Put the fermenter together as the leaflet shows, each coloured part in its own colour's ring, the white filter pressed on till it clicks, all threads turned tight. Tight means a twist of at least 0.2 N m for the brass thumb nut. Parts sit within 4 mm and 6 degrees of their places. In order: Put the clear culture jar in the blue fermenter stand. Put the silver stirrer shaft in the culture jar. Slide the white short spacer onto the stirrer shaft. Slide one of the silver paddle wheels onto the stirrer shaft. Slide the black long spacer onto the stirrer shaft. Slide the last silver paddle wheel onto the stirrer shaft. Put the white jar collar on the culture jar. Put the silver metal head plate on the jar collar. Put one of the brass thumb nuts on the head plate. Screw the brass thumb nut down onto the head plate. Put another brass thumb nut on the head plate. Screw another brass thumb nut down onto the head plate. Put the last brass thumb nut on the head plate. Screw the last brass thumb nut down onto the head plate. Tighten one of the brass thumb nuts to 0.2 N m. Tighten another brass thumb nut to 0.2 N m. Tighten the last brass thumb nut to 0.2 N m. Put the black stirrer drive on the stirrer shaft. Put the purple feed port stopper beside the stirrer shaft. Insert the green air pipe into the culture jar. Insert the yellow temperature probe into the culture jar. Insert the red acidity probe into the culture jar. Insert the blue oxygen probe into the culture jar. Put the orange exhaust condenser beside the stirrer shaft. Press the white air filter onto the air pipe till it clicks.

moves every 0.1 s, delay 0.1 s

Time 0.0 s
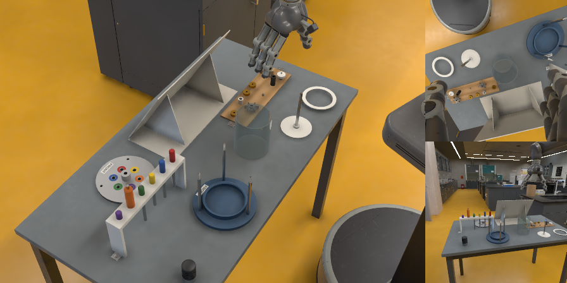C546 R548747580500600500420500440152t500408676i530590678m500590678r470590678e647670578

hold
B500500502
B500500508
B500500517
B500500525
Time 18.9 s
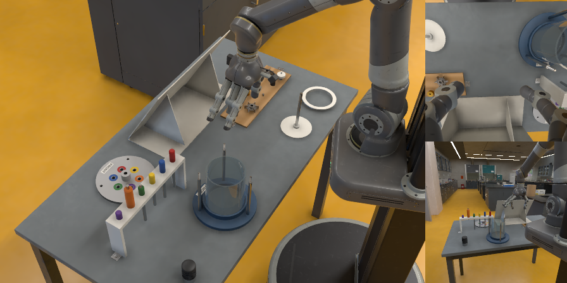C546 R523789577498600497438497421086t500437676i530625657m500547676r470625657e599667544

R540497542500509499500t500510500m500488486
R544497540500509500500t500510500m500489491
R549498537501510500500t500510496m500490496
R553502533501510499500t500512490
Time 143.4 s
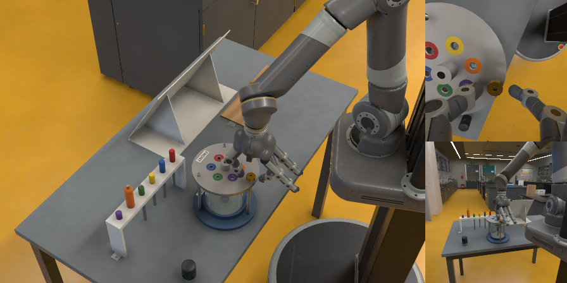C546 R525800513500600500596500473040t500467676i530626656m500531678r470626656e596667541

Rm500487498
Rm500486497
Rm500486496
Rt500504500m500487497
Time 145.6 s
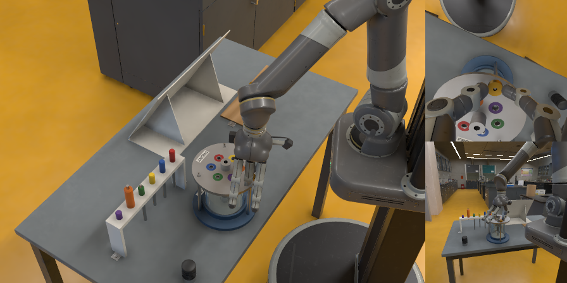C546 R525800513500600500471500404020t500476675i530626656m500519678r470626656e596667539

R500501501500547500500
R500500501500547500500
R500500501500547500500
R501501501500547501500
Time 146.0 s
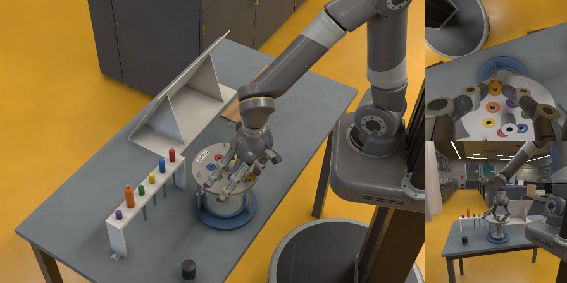C546 R525800513500600500414500449020t500476675i530626656m500519678r470626656e596667538

R501501501500547501500
R501500501500547500500
R501501501499547500500
R501501500499547500500
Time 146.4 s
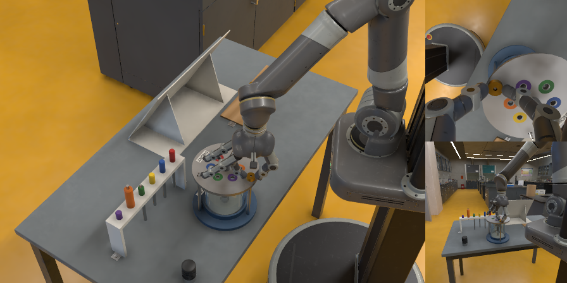C546 R525800514500600500402500519020t500476675i530626656m500519678r470626656e596667537

R501500500500547500500
R501501500500547500500
R501501500500547500500
R501500500500547500500
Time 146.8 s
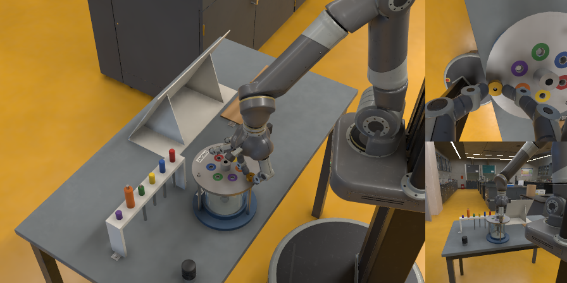C546 R525800514500600500440500580020t500476675i530626656m500519678r470626656e597667537

R501501500500547500500
R501501500500548500500
R501500500500548500500
R501501500500547500500
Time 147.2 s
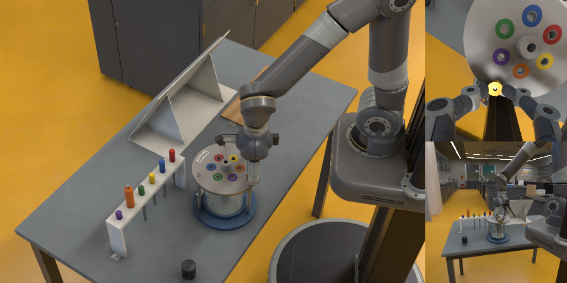C546 R525800514500600500509500600020t500476675i530626656m500519678r470626656e597667536

R501501499500547500500
R501500499500541500500
R500501500500523500500
R500501500
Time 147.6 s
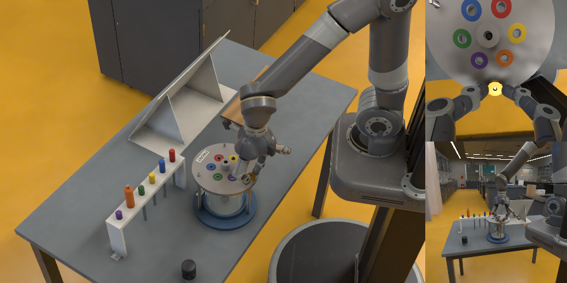C546 R525800514500600500571500571020t500476675i530626656m500519678r470626656e597667536

hold
hold
Rt500489500m500510500
Rt500483499m500508499
Rm500508499
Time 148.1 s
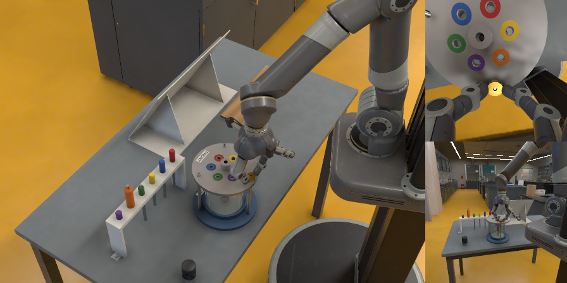C546 R525800514500600500575500566022t500475675i530626656m500520678r470626656e597667536

Rt500492500m500508500
Rt500502501m500505501
Rt500505501
Rt500506501m500500501
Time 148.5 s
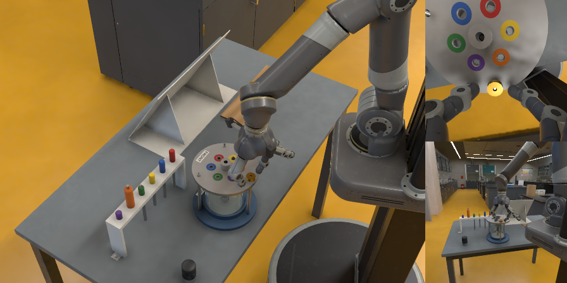C546 R525801514500600500575500567045t500461675i530626656m500530677r470626656e597667536

hold
hold
hold
hold
R500500500500480500500
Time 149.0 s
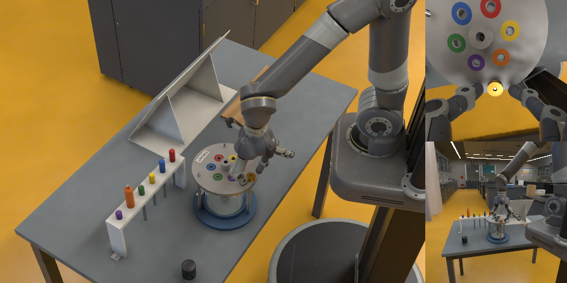C546 R525800514500600500575500567040t500467676i530626656m500530678r470626656e597667536

R500500500500460500500
R500500500500454500500
R500499500500453500500
R500499501500453500500
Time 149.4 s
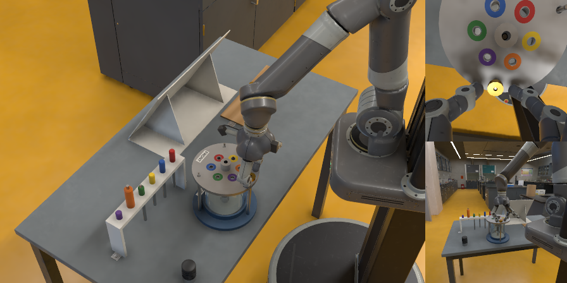C546 R525801514500600500535500594039t500467676i530626656m500530678r470626656e597667536

R500500501500453500500
R499500500500452500500
R499500500500451500500
R500500500500451500500
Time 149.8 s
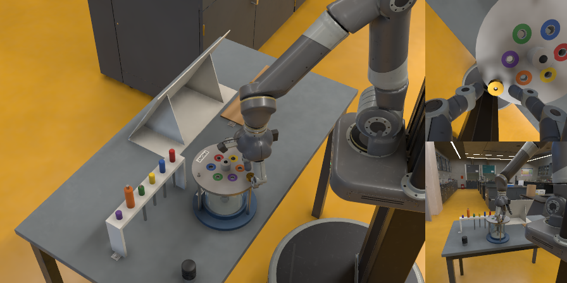C546 R525800514500600500463500593039t500467676i530626656m500530678r470626656e597667536

R500500500500452500500e498500504
R500500500500452500500
R499500500500451500500
R500500499500451500500
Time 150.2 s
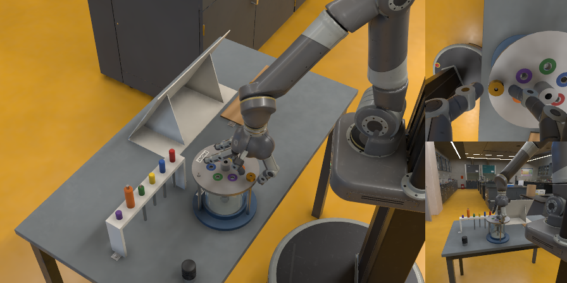C546 R525800514500600500409500542039t500467676i530626656m500530678r470626656e596667537

R500499500500452500500
R500499500500452500500
R500500500500451500500
R500500500501451500500
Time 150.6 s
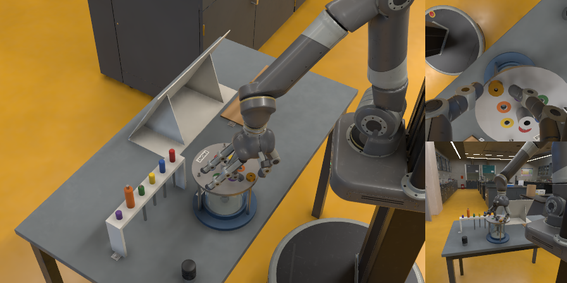C546 R525800513500600500405500468039t500467676i530626656m500530678r470626656e596667538

R500500500501452500500
R500500499500452500500
R500500499500451500500
R501500500500451500500
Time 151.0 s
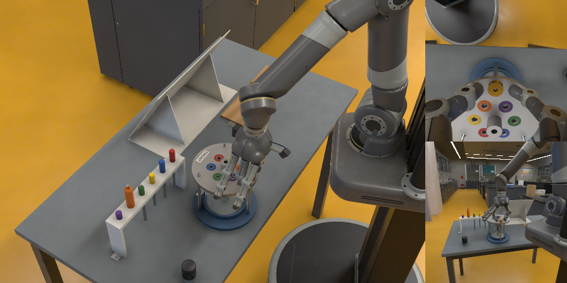C546 R525800513500600500453500412039t500467676i530626656m500530678r470626656e596667538

R501500500500452500500
R500500500500452500500
R500500500500452500500e498501505
R501500500500452500500
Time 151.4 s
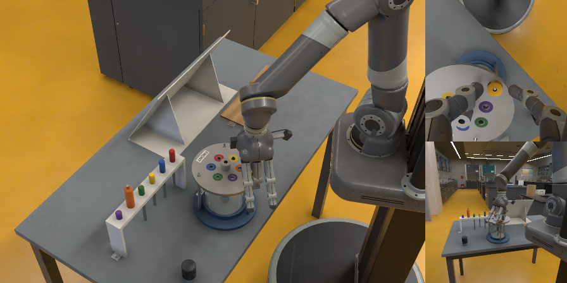C546 R525800513500600500526500404039t500467676i530626656m500530678r470626656e596667538

R501499501501451500500
R501499500501460500500
R500500500500481500500
hold
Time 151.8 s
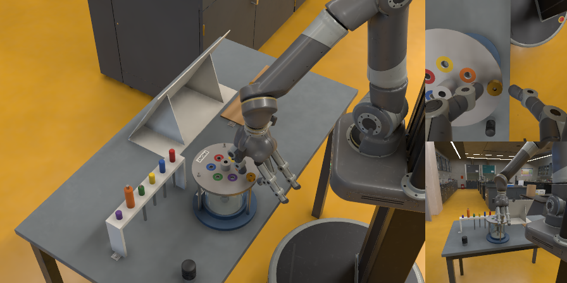C546 R525800513500600500582500443039t500467676i530626656m500530678r470626656e596667539

hold
hold
Rt500508500m500493502
Rm500487498
Rm500485497
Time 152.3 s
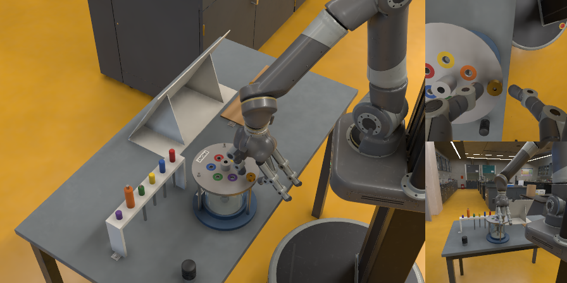C546 R525800513500600500584500446037t500469676i530626656m500529679r470626656e596667539

Rm500485495
Rt500504500m500486495
Rt500506500m500485494
Rt500508499
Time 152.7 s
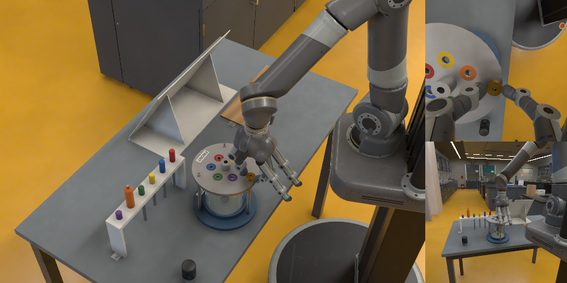C546 R526800513500600500584500446022t500473676i530626656m500518677r470626656e596667539

Rt500509498
Rt500510496
Rt500511495
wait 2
R500500500500520500500
R499500500500540500500
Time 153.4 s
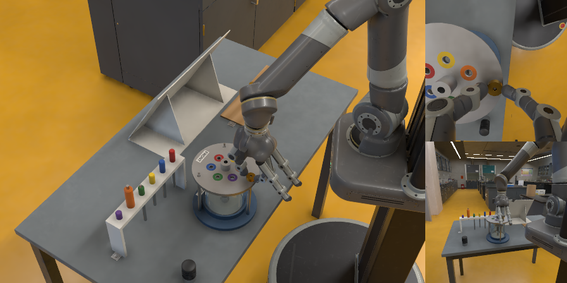C546 R525800513500600500584500446020t500475676i530626656m500519677r470626656e596667539

R499500499500547500500
R499500500500548500500
R499500500500548500500
R499500500500547500500
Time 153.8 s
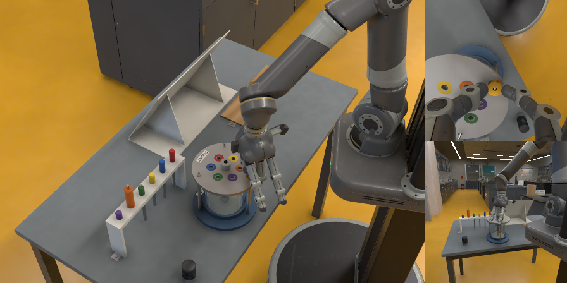C546 R525800513500600500532500405020t500475676i530626656m500519677r470626656e596667539

R499500500500547500500
R499500501500547500500
R499500501499547500500
R500500501499547500500
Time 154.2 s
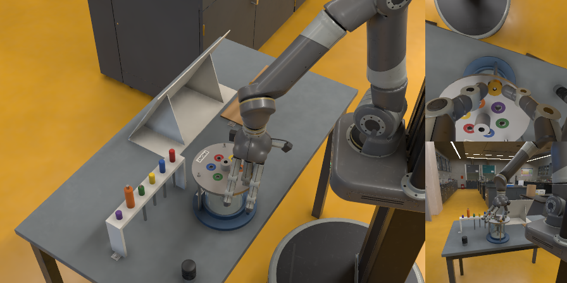C546 R525800513500600500460500408020t500475676i530626656m500519677r470626656e595667538

R500500501500547500500
R500500501500547500500
R500500501500547500500
R500500501500548500500
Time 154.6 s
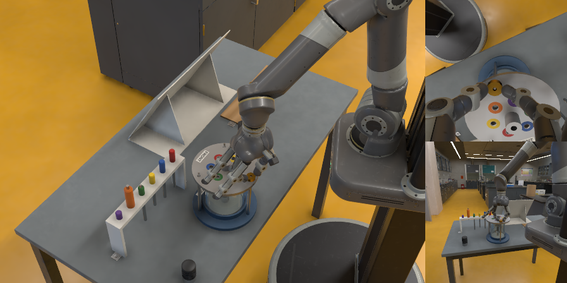C546 R524800513500600500409500458020t500475675i530626656m500519677r470626656e596667538

R500500501500547500500
R500500501500547500500
R501500501500547500500
R501500501500547500500
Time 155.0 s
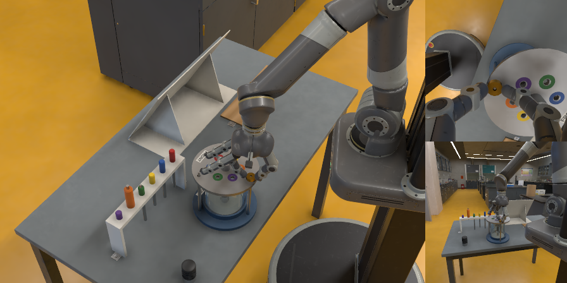C546 R524800514500600500405500530020t500475675i530626656m500519677r470626656e596667537

R501500500500547500500
R501500500500548500500
R501500500500547500500
R501500500500547500500
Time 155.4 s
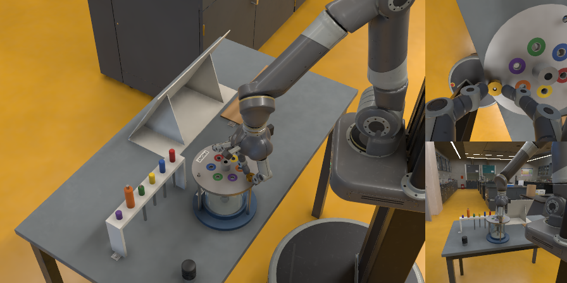C546 R525800514500600500450500586020t500475675i530626656m500519677r470626656e596667537

R501500500500547500500
R501500500500547500500
R501500500500547500500
R501500499500547500500
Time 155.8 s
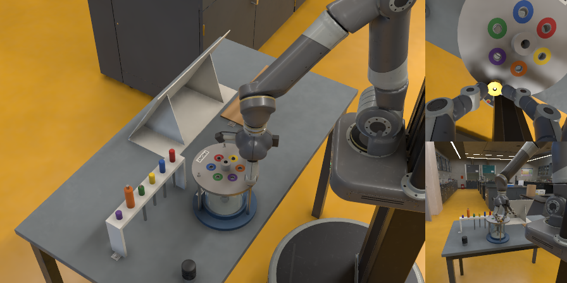C546 R525800514500600500520500598020t500475675i530626656m500519677r470626656e597667536

R501500499500547500500
R500500499500548500500
R500500499500542500500
R500500500500523500500
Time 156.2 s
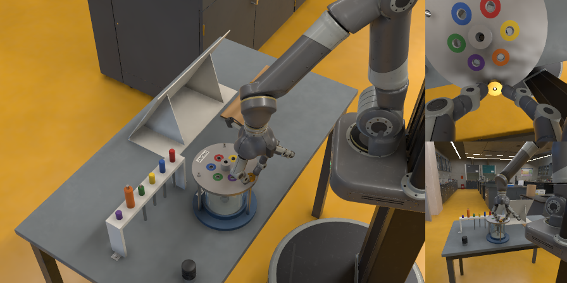C546 R526800514500600500581500559020t500475675i530626656m500519677r470626656e597667536

hold
hold
Rt500500501m500487495
Rt500500501i500501499m500494498r500501499
Rt500500499i500501500m500501500r500501500
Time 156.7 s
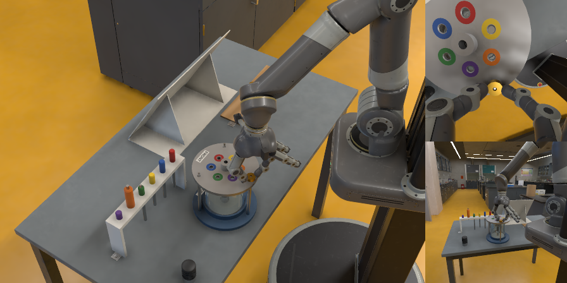C546 R526800514500600500591500542021t500474676i530626656m500518677r470626656e597667536

Rt500500499m500502500
Rt500498499m500503500
Rt500496500i500501499m500504500r500499501
Rt500493500i500501499m500509500
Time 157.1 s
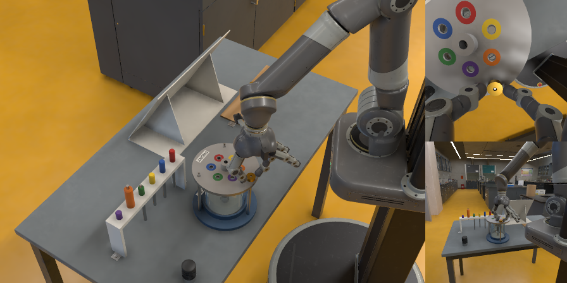C546 R525800514500600500591500542026t500472676i530624657m500521677r470626656e597667536

Rt500496500r500500501
Ri500501499m500506501
Ri500501499
hold
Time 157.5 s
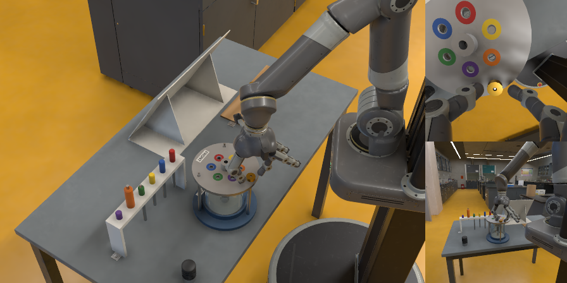C546 R525800514500600500591500542038t500468676i530624658m500530678r470625657e597667536

hold
R498488506500498500500r500501499
R494476516500495500500i500502498
R488476533500489500500
R482483549501483499500
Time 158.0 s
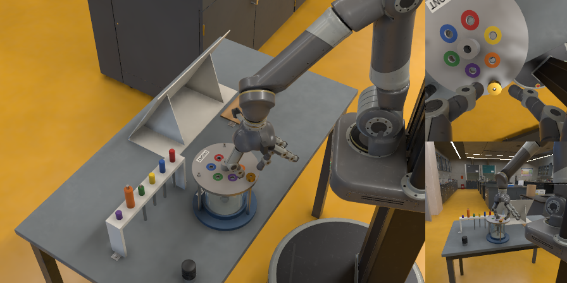C546 R524795517500600500589500545039t500468676i530623659m500531678r470624658e601666535

R480489559501480499500
R482491562500479499500
R485491563501479500500
R487491563501479500500
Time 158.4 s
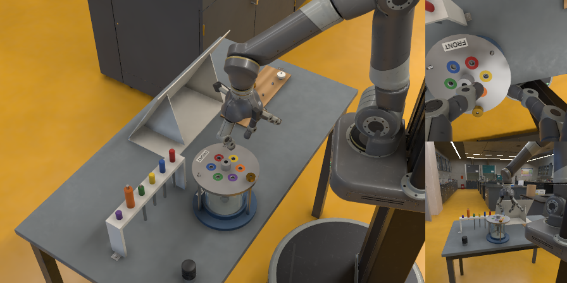C546 R516789541501600500572500569039t500468676i530623659m500531678r470623658e599667539

R490491562501478500500
R493491563501478500500e491503518
R496491563502478500500e492503520
R499490565502478500500
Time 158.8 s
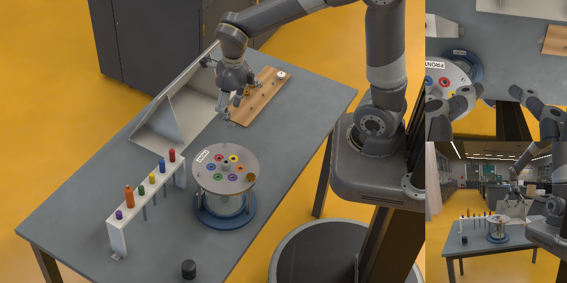C546 R512785568500600500546499589039t500468676i530623659m500531678r470623658e595668545

R502491563501478500500
R504491561501478500500
R507491561501479500500
R510492561501479500500
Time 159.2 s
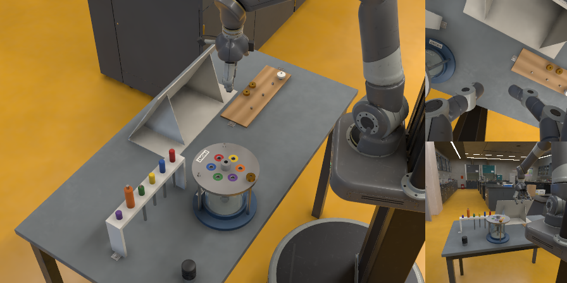C546 R512781596500600502513498599039t500468676i530623659m500531678r470623658e591669554

R514491561501478500500
R516491560502478500500
R519493560502479500500
R522496560501479500500
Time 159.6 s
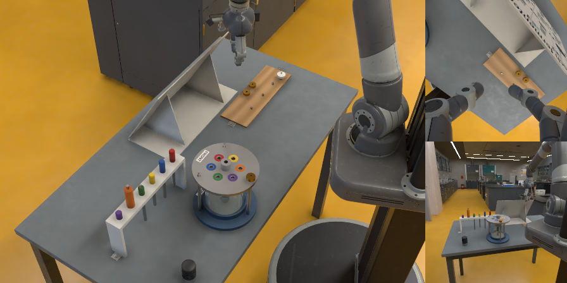C546 R518777623499600503480497598039t500468676i530623659m500531678r470623658e590672563

R525502560501478500500e503511531
R526510559501479500500
R526524552501482500500
R522539542501485501500
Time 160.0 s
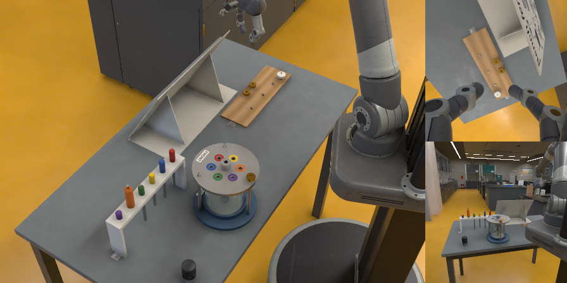C546 R528778650498600503449497586039t500468676i530623659m500531678r470623658e590677577

R513553525501490501500
R505561510
R500564501
R499565498501500500500
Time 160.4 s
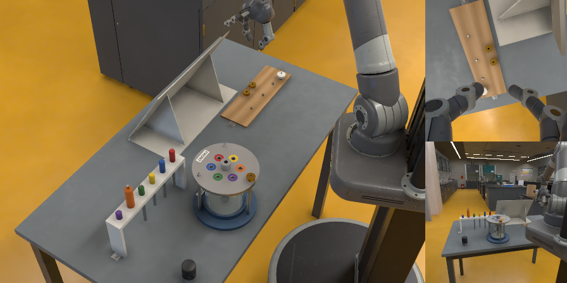C546 R535800663497600502436497577039t500468676i530623659m500531678r470623658e588685591

R500562498
R499557498e491522521
R498546497e493519518
R499535497
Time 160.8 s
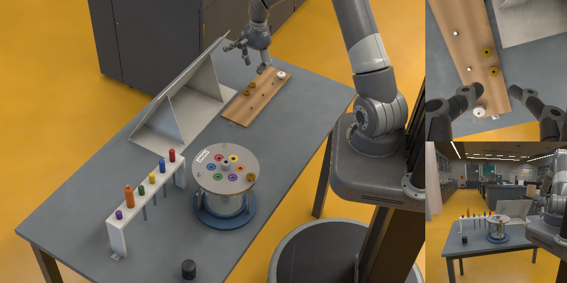C546 R535827663498600502436497577039t500468676i530623659m500531678r470623658e583695601

R499518498
R499505499
Ri500503497
R500500499
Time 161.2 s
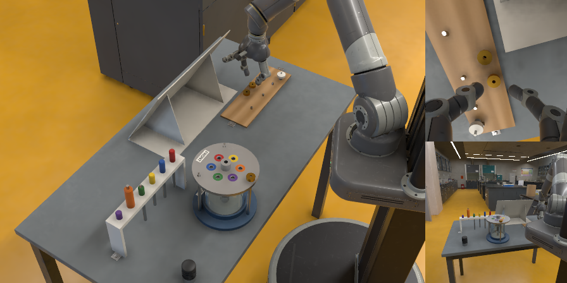C546 R535836663498600503436496577039t500468676i530623659m500531678r470623658e581699604

R500502499
R500507499
R501513498
R501517499
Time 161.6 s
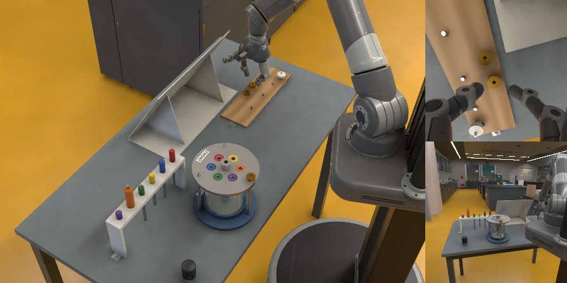C546 R535837662497600503436496577039t500468676i530622659m500531678r470623658e581700605

R500517500
R500510500
hold
hold
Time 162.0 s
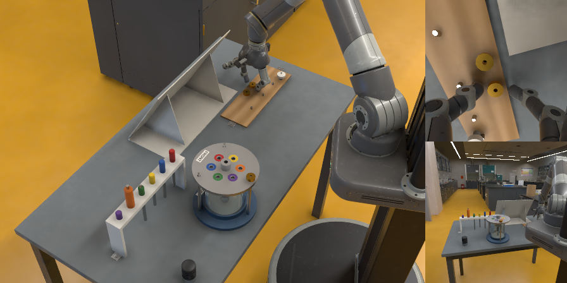C546 R535844662498600503436496577039t500468676i530622659m500531678r470623658e580703607

Rt500504500i500502498m500495500
hold
Rt500504500m500495500
Rt500504500i500503497m500495500
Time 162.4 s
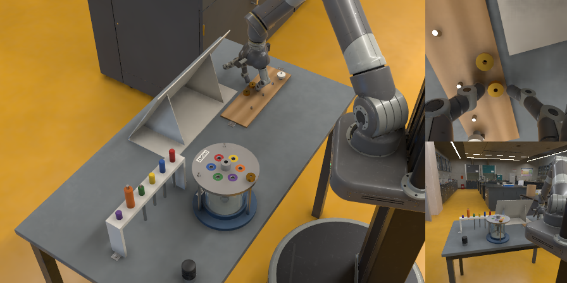C546 R535844662497600503436496577032t500471676i530621660m500527678r470623658e580703607

Rt500504500m500495500
Rt500504500m500495500
Rt500504500m500495500
Rt500501500m500498499
Rt500503499i500502498m500494497r500499500
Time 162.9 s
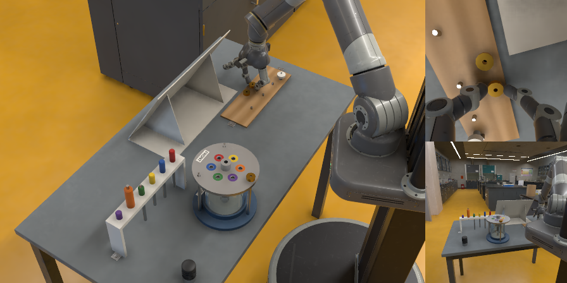C546 R535844662497600503436496577024t500474676i530621661m500522679r470623658e580703607

Rt500505498i500497502m500491496r500495504
R500499500i500494505r500492507
R500490500i500493505m500492498r500493505
R500479500i500495503r500494504
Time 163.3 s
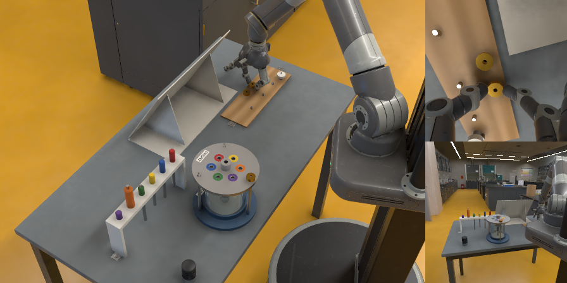C546 R535843662497600503436496577022t500475675i530614666m500520677r470615666e580703607

R500467499i500496503r500495503
R500457499i500493504r500493505
R500447500r500492505
R500440500i500497502r500495503
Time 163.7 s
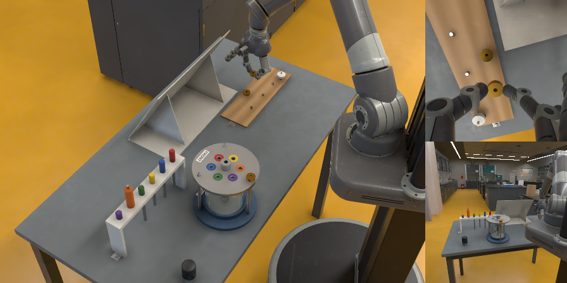C546 R535827662497600503436495577022t500475675i530606671m500521678r470607671e583696601

R500436500i500495502r500499500
R500436500r500499500
R500436500i500497502r500497501e513483479
R499437498499498499500i500495502r500496502
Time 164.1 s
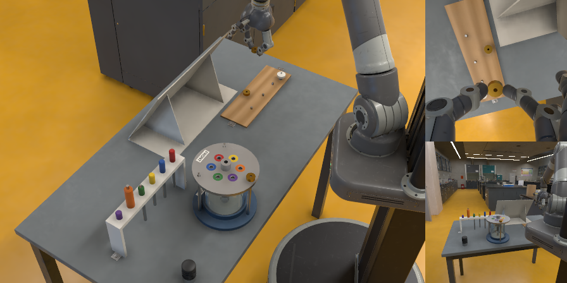C546 R535799662497600504436495577022t500475675i530600674m500520678r470603673e588685590

R496440487499490499500i500496502r500495502
R491447473500480500500i500498501r500495502
R486462458500469500500i500497501
R483478447499461499500i500498501r500497501
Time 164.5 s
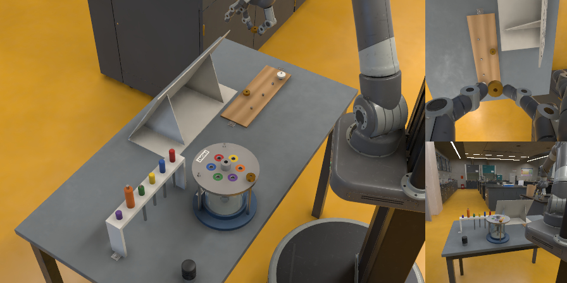C546 R532775654496600504421494561022t500475675i530597675m500520678r470597675e593677579

R480492441499457499500
R480500439499455499500
R481505439500455499500
R480509440499455500500
